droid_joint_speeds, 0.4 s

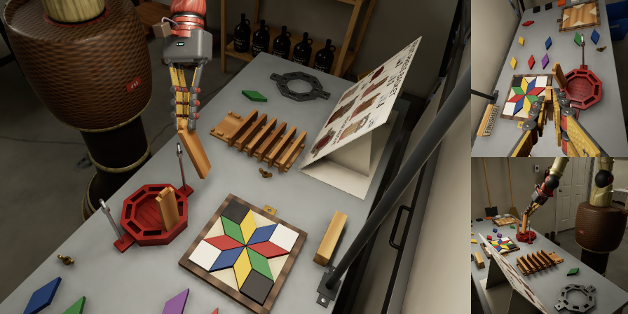R joints 2 3 44 105 -87 33 -20, 563 -171 253, 34 -56 -75, -94 -19 -28, 11. Torso joints 355. Base. Camera 908 -548 719, -33 57 -75, 84 53 3

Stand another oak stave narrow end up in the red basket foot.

[0.36, 0.08, 0.00, -0.01, -0.64, -0.27, -0.70, 1.00, 0.000, 0.000, 0.000, 0.000]
